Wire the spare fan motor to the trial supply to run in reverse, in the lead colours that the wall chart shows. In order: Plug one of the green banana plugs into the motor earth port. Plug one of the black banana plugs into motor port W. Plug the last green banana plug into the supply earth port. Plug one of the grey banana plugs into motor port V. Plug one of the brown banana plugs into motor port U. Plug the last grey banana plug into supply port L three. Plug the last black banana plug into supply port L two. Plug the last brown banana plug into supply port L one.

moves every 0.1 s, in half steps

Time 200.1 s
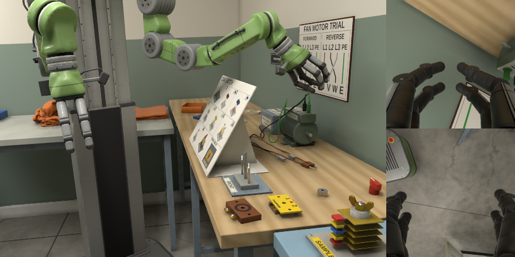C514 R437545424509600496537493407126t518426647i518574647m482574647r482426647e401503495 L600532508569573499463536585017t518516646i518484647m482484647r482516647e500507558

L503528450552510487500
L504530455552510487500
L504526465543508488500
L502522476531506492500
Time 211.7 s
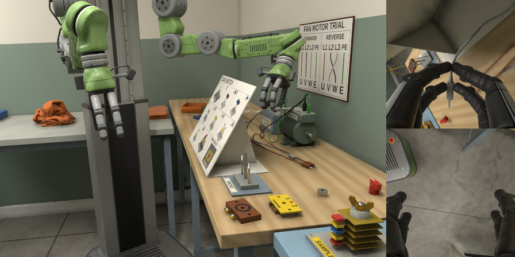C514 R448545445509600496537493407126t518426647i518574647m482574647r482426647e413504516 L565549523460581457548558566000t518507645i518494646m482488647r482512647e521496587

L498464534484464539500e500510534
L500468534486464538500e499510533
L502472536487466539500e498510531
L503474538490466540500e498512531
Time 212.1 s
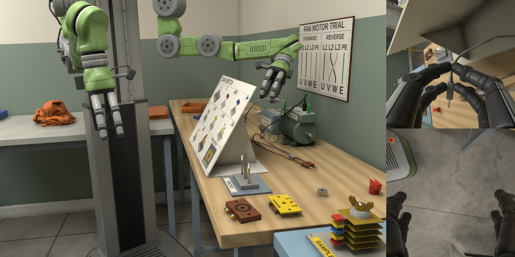C514 R448545445509600496537493407126t518426647i518574647m482574647r482426647e413503516 L565541531454561435506575566000t518507645i518494646m482488647r482512647e520498595

L507476540491464542500e495512531
L510480540491466542500
L511482539490466540500e495510526
L516486538491466539500e490514527
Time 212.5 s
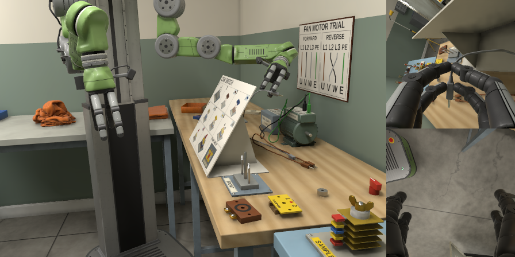C514 R448545445509600496537493407126t518426647i518574647m482574647r482426647e413504516 L567536538456545422472576559000t518507645i518494646m482488647r482512647e518500601

L518488539492464540500e491512524
L521490539492464540500e489512523
L521496539491464539500e487520522
L526498538491464539500e485520521
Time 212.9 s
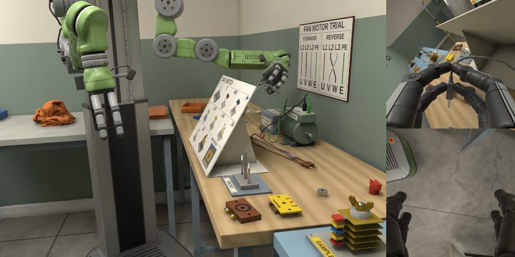C514 R448545445509600496537493407126t518426647i518574647m482574647r482426647e413504516 L572534547470526408434563540000t518507645i518494646m482488647r482512647e515503606

L528500539491464539500e484514519
L533502538490462537500
L534508537489462535500
L536512536489460535500
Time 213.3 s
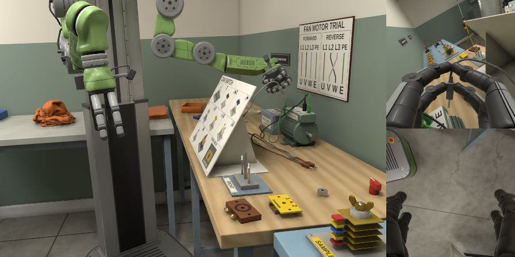C514 R448545445509600496537493407126t518426647i518574647m482574647r482426647e413504516 L580534554490514401411543515000t518507645i518494646m482488647r482512647e512506610

L538514532488460534500
L541514529488458531500
L545518527487458529500
L548520522486456528500
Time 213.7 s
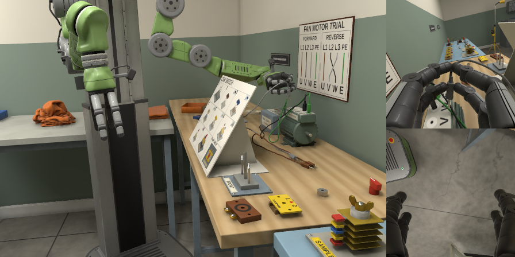C514 R448545445509600496537493407126t518426647i518574647m482574647r482426647e413504516 L590538561518505402403520484000t518507645i518494646m482488647r482512647e507509611

L552522514485454526500
L548522507485460521500
L537520503489468515500
L524512499493480508500
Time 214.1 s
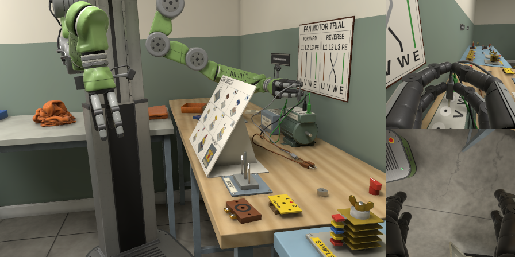C514 R448545445509600496537493407126t518426647i518574647m482574647r482426647e413504516 L600542563541501409409503459000t518507645i518494646m482488647r482512647e504511610

L509504498497490502500
hold
hold
hold
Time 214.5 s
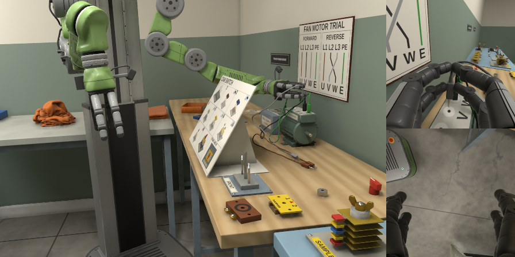C514 R448545445509600496537493407126t518426647i518574647m482574647r482426647e413504516 L603543563548500412412500452000t518507645i518494646m482488647r482512647e503512610

hold
L497496500
L499496498
L499496498
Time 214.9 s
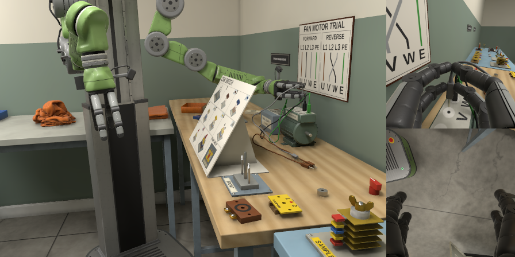C514 R448545445509600496537493407126t518426647i518574647m482574647r482426647e413504516 L603543562548500412412500452000t518507645i518494646m482488647r482512647e503512610

hold
hold
Lt500512501i500486501m500511495r500489495
Lt500519501i500485500m500516492r500483491
Lt500517501i500485501
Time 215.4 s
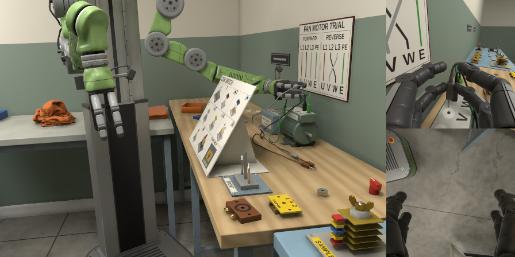C514 R448545445509600496537493407126t518426647i518574647m482574647r482426647e413504516 L603543562548500412412500452020t518520646i518484647m482488647r482511646e503512610

Lt500508500i500488500r500484492
Li500493500r500485493
Li500497500
hold
Lt500501500i500499500
Lt500502500i500498500
hold
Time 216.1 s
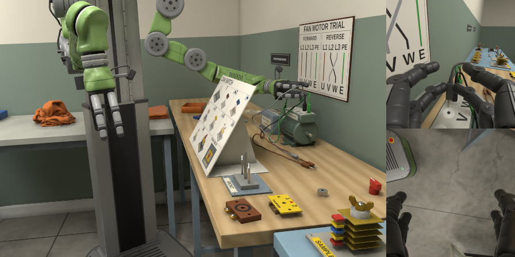C514 R448545445509600496537493407126t518426647i518574647m482574647r482426647e413504516 L603543562548500412412500452033t518524646i518476647m482488646r482511645e503512610

hold
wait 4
L497500502
hold
hold
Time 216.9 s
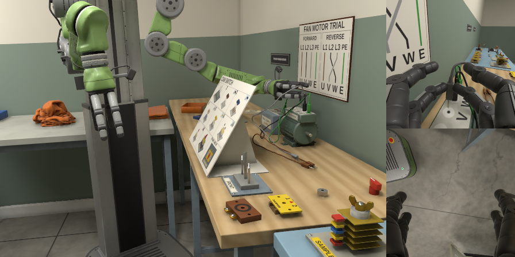C514 R448545445509600496537493407126t518426647i518574647m482574647r482426647e413504516 L603543562548500412412500452036t518526646i518474647m482488646r482511645e503512610

hold
L498498504498500504500
L499500506498500507500
L500500507496500508500
L499502506495498506500
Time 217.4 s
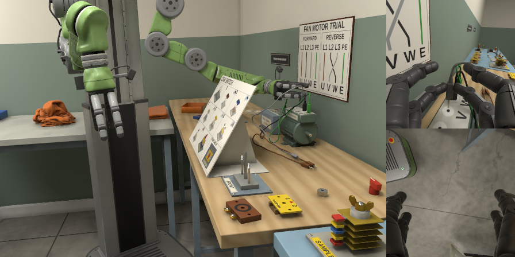C514 R448545445509600496537493407126t518426647i518574647m482574647r482426647e413504516 L603543563547500412412497453036t518526646i518474647m482488646r482511645e503512610

L500506503498498504500
L499508498
L500506497
L499508496
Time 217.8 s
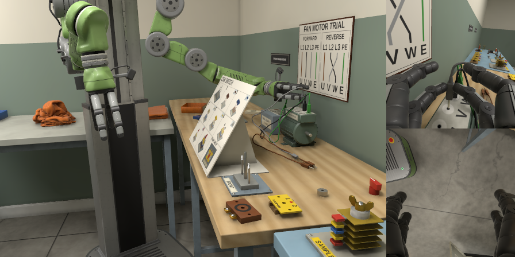C514 R448545445509600496537493407126t518426647i518574647m482574647r482426647e413504516 L603545563548500412413494452036t518526646i518474647m482488646r482511645e504512610

L500506497
L500504497
L497504502
L492506509
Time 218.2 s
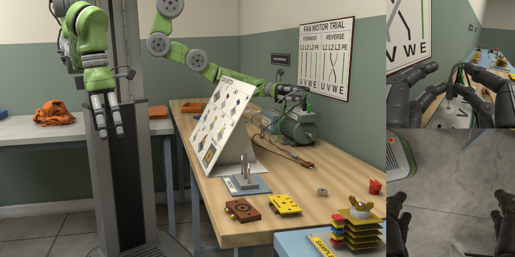C514 R448545445509600496537493407126t518426647i518574647m482574647r482426647e413504516 L604547563548500412413494452036t518526646i518474647m482488646r482511645e504513610

L491506512
L494506509
L498504507
hold
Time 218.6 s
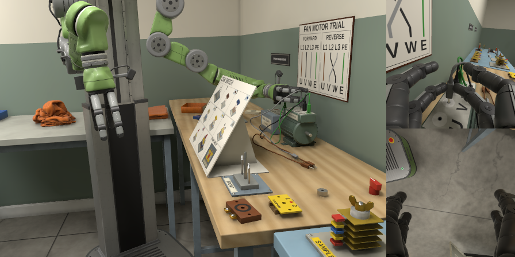C514 R448545445509600496537493407126t518426647i518574647m482574647r482426647e413504516 L603548564548500412413494452036t518526646i518474647m482488646r482511645e504513610

L497500502
hold
L497502502e508490501
L497510502e511494502
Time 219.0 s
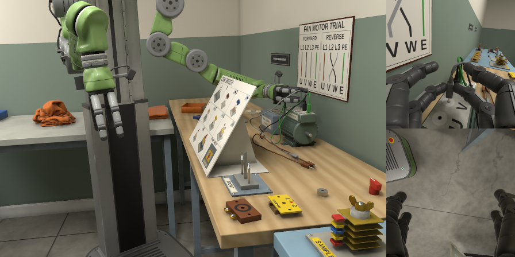C514 R448545445509600496537493407126t518426647i518574647m482574647r482426647e413503516 L603548564548500412413494452036t518526646i518474647m482488646r482511645e504512610

L498518501
L498516501
hold
L497504502
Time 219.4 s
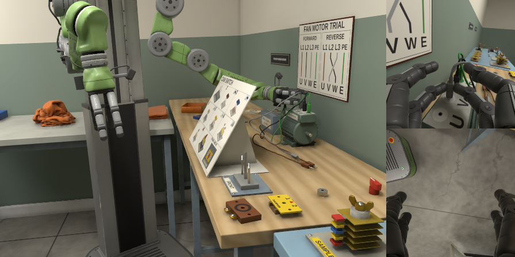C514 R448545445509599496537493407126t518426647i518574647m482574647r482426647e413503516 L603550564548500412413494452036t518526646i518474647m482488646r482511645e506513610

hold
Lt500514501i500488500m500494500r500506500
Lt500532501i500476501m500489500r500512499
Lt500528500i500476501m500488499r500510498
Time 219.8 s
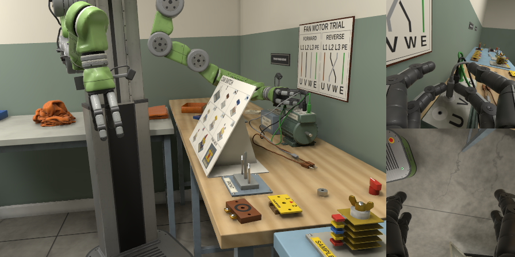C514 R448545445509600496537493407126t518426647i518574647m482574647r482426647e413503516 L603550564548500412413494452047t518532647i518469647m482487646r482513645e506513610

Lt500521500i500476499m500491500r500510500
Lt500514499i500482498m500500501r500501501
Lt500511500i500485499m500504501r500497502
hold
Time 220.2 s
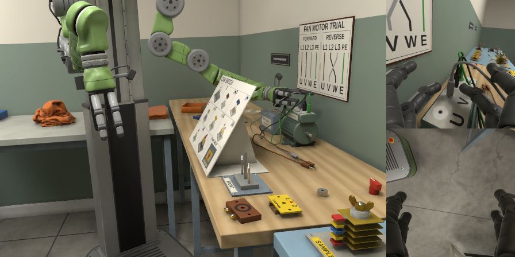C514 R448545445509600496537493407126t518426647i518574647m482574647r482426647e413503516 L603551564548500412413494452108t518563647i518439647m482479647r482521645e506513610

Li500495500
Lt500501500
Lm500501500
hold
hold
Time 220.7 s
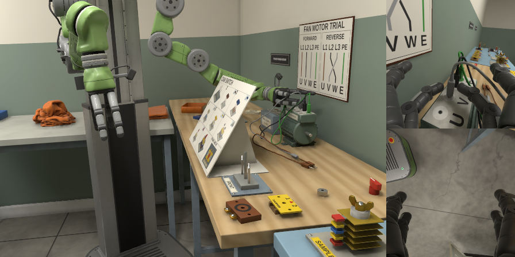C514 R448545445509600496537493407126t518426647i518574647m482574647r482426647e413503516 L603551564548500412413494452116t518567647i518434647m482482647r482518646e506513610

L499486498
L499476496
L499470496502502493500
L500472497505500489500
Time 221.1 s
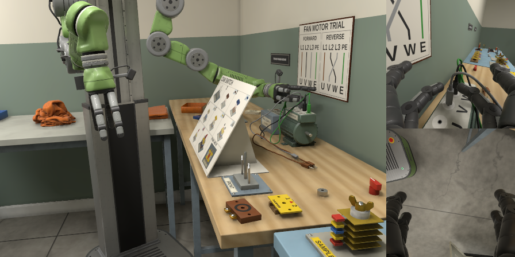C514 R448545445509600496537493407126t518426647i518574647m482574647r482426647e413503516 L603546563548500412412497452116t518567647i518434647m482482647r482518646e505512610

L499482498504500492500
hold
L498496501
hold
Lm500509500r500491501
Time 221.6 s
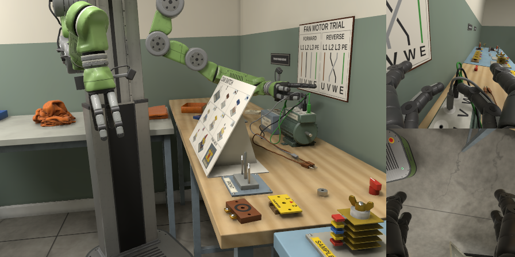C514 R448545445509600496537493407126t518426647i518574647m482574647r482426647e413503516 L603545563548500412412499452116t518567647i518434647m482482647r482518646e504511610

Lm500517495r500483496
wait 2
Lm500513494r500485493
Lm500519490r500483491
Lm500520489
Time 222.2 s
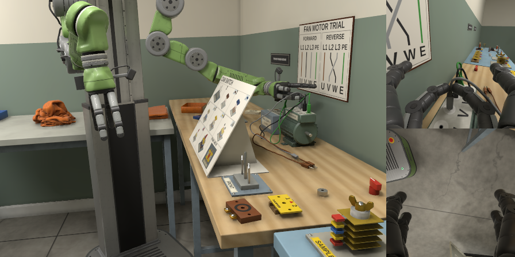C514 R448545445509600496537493407126t518426647i518574647m482574647r482426647e413503516 L603545563548500412412499452116t518567647i518434647m482492645r482509645e504511610

hold
Lm500520489
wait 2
L498504501
L498512501
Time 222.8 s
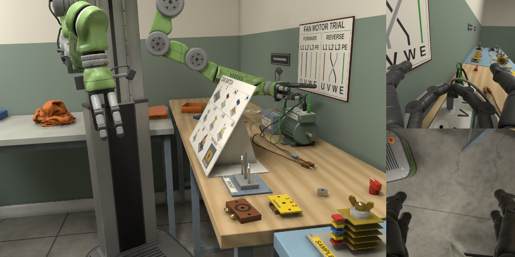C514 R448545445509600496537493407126t518426647i518574647m482574647r482426647e413503516 L603545563548500412412500452116t518567647i518434647m482492645r482509645e504511610

L497518500
L496526501
L496530501
L498534501
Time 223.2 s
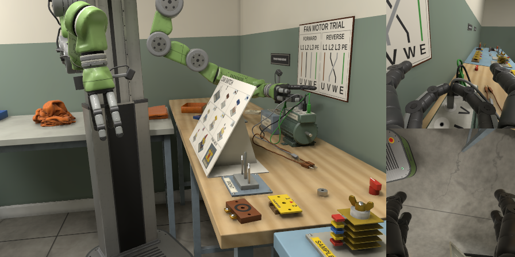C514 R448545445509599496537493407126t518426647i518574647m482574647r482426647e413503516 L603547563548499412412501452116t518567647i518434647m482492645r482509645e505513610

L496540501m500512495
L496542501m500518491
Lm500519489
L496538501m500520489
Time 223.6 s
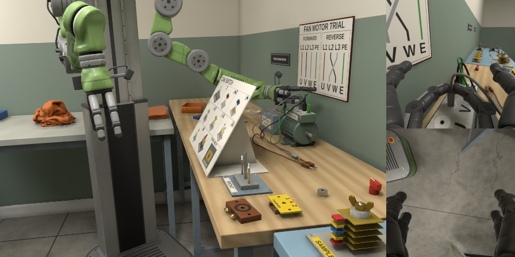C514 R447545445510599496537493407126t518426647i518574647m482574647r482426647e413503516 L603548563548498412412501452116t518567647i518434647m482493644r482510645e507513610

hold
Lm500520489
L496534501
L496520501
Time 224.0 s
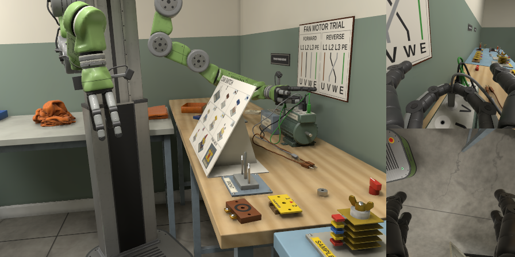C514 R447545445510599496537493407126t518426647i518574647m482574647r482426647e413503516 L603548563548498412412501452116t518567647i518434647m482493644r482511645e507514610

L496504501
L496500501
Lm500508497
Lm500513494
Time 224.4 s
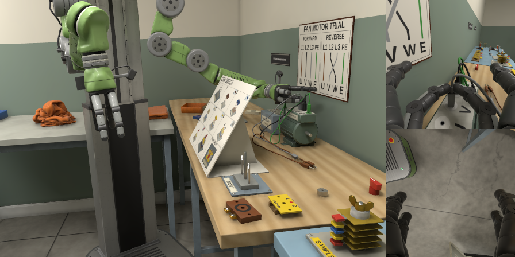C514 R448545445509600496537493407126t518426647i518574647m482574647r482426647e413503516 L604548563548500412412499452116t518567647i518434647m482494644r482511645e505513610

Lm500517491
Lm500520489
Lm500502496r500503499
Lm500490498r500510498
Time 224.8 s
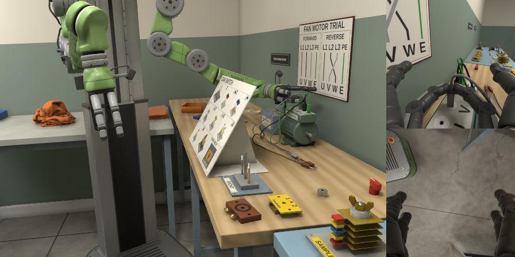C514 R448545445509600496537493407126t518426647i518574647m482574647r482426647e413503516 L603548563548500412412500452116t518567647i518434647m482493644r482510645e505513610

Lr500510498
Lm500490498r500510497
Lm500489502r500507501
Lm500495503r500502503
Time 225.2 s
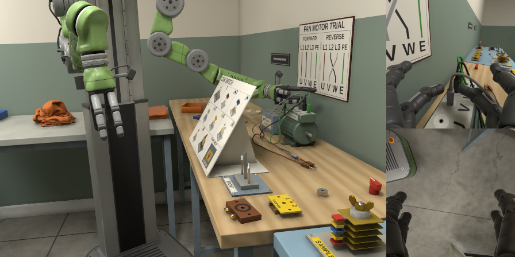C514 R448545445509600496537493407126t518426647i518574647m482574647r482426647e413503516 L603548563548500412412499452116t518567647i518434647m482483642r482520642e505513610

Lm500498504r500499504
Lm500502503
hold
hold
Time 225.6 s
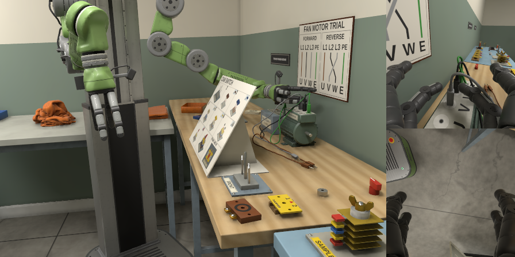C514 R448545445509600496537493407126t518426647i518574647m482574647r482426647e413503516 L603548563548500412412499452116t518567647i518434647m482480647r482520646e505513610

Lr500499500
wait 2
L489496515t500484500i500505500m500487500r500513500
L479492533t500478500i500510500
L471490551t500479500i500511500
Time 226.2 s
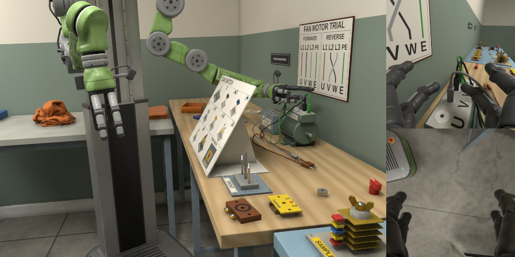C514 R448545445509600496537493407126t518426647i518574647m482574647r482426647e413503516 L601548566548500412412500452099t518554647i518439647m482472647r482528647e503513611

L467484554499502496500t500485500i500511500
L472466530500506480500t500489500i500511500e489490505
L482448499503510463500t500490500i500511500
L487442479504512452500t500495500i500511500
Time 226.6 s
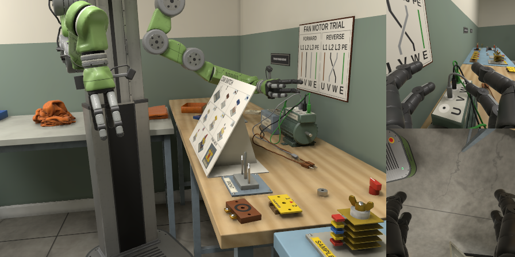C514 R448545446509599496537493407126t518426647i518574647m482574647r482426647e413503516 L596541572545495411411512455069t518537647i518452647m482467647r482533646e500511612

L487446472505512446500t500496500i500511500
L489450471507512445500i500512500
L489454471508512447500t500496499i500503499m500504499r500496499
L489460468511510447500t500500499i500505500m500499500r500501500
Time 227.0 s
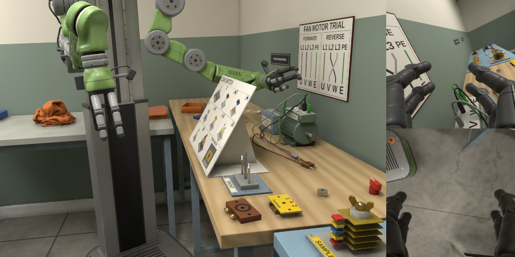C514 R448545445509600496537493407126t518426647i518574647m482574647r482426647e413503516 L594530566533485407420548464053t518533647i518464647m482468647r482532646e502512611

L491466467515508447500i500503500m500499500r500501500
L491472464518506447500t500501500
L494476462519506449500
L495482459521504450500
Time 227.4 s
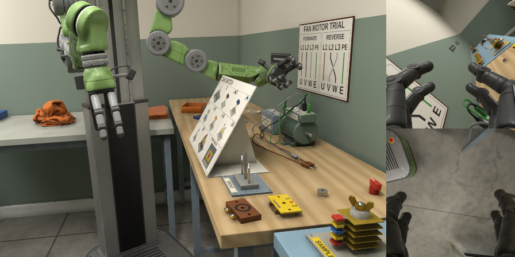C514 R448545445509600496537493407126t518426647i518574647m482574647r482426647e413503516 L592524558522487403443579476050t518533646i518467647m482467647r482533646e504513610

L495486459523502451500e506494491
L496490458527502453500e503492490
L496492458530502453500e500492490
L495498456533502454500
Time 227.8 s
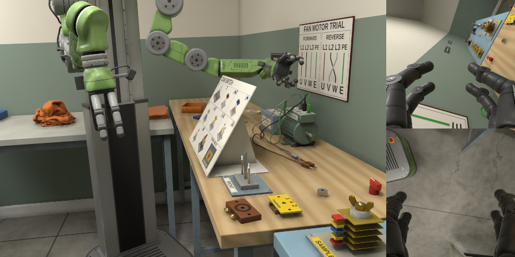C514 R448545445509600496537493407126t518426647i518574647m482574647r482426647e412503516 L592523548518499402475597494050t518533646i518467647m482467647r482533646e504512608

L497502455535500457500
L498504454538500460500
L500506456540500460500
L498512457543500464500
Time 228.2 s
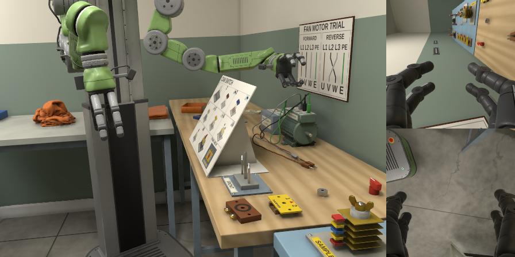C514 R448545445509600496537493407126t518426647i518574647m482574647r482426647e413503516 L592524538520520404505598521050t518533646i518467647m482467647r482533646e502511605

L498514457545502467500
L496518458546502471500
L496518461547504473500
L496522464551504475500
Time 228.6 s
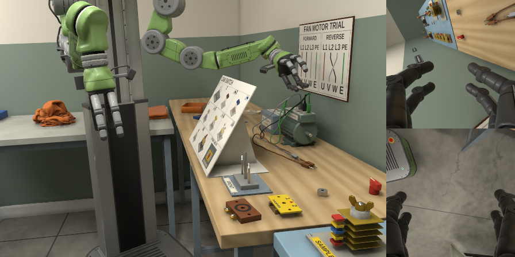C514 R448545445509600496537493407126t518426647i518574647m482574647r482426647e412503516 L592529529525545415526582551050t518533646i518467647m482467647r482533646e501510602

L495522466552506479500
L495524469553508484500
L494526472554510485500
L494528475555512487500
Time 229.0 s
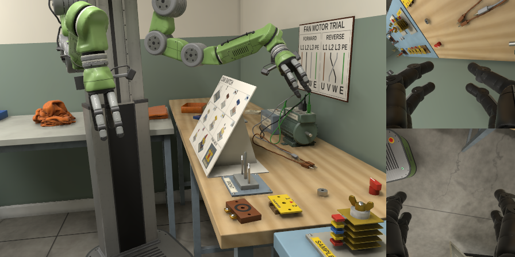C514 R448545445509600496537493407126t518426647i518574647m482574647r482426647e412503516 L591535523529571435540553575050t518533646i518467647m482467647r482533646e504506595

L491528477555512490500
L489528481552514494500
L487528485552518494500
L486528491552520497500
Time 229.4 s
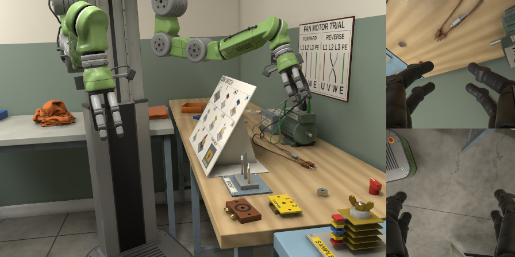C514 R448545445509600496537493407126t518426647i518574647m482574647r482426647e412503516 L589542519528589464551518584050t518533646i518467647m482467647r482533646e510501586

L485530493552520499500
L483530497551522502500
L480530503551524505500
L477530509549526506500
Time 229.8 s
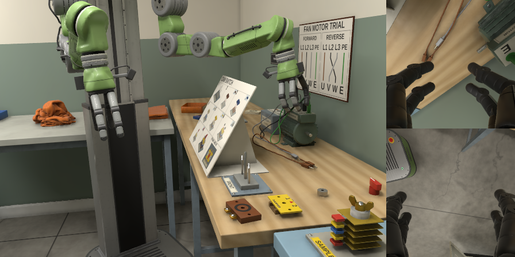C514 R448545445509600496537493407126t518426647i518574647m482574647r482426647e412503516 L587549519524597491563491578050t518533646i518467647m482467647r482533646e515496575

L477530512546526506500
L479526515538522504500
L482518516528518504500
L488510511515510504500
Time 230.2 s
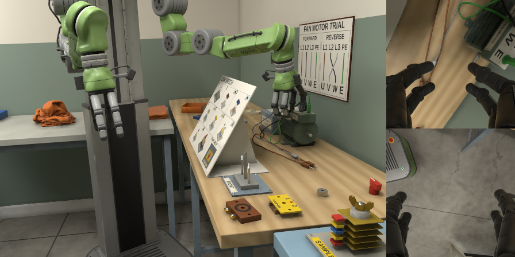C514 R448545445509600496537493407126t518426647i518574647m482574647r482426647e412503517 L582555522521596519576472558050t518533646i518467647m482467647r482533646e516494567

hold
hold
hold
L498498501500500500500 B502499500
